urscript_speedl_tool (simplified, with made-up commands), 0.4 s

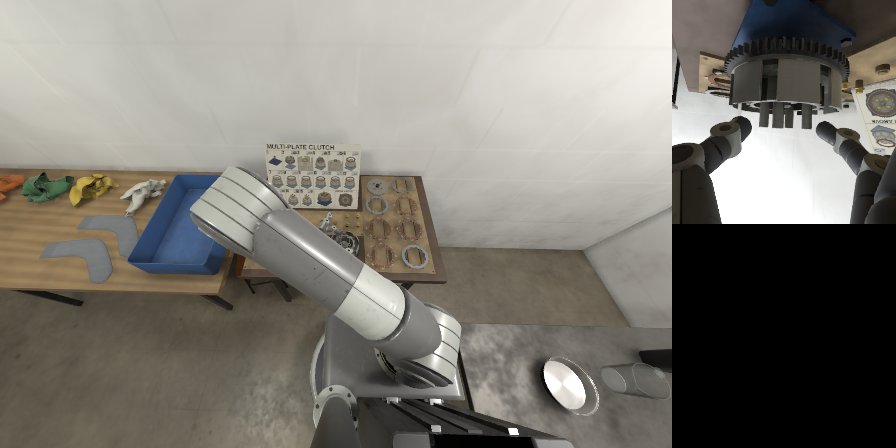R 26 771 424, 76 50 42, -49 0 87, 72, tips 0 -49 176, 30 125 157, 0 47 178, -30 121 160. Camera 874, 0 84 55, 100 0 0

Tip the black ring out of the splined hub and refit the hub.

speedl(in_tool([-0.001, 0.009, 0.001, 1.03, 0.00, 0.58]), a=5)
rq_move(132)
set_thumb([0.000, 0.000, 0.000])
set_index([0.000, 0.000, 0.000])
set_middle([0.000, 0.000, 0.000])
set_ring([0.000, 0.003, -0.002])
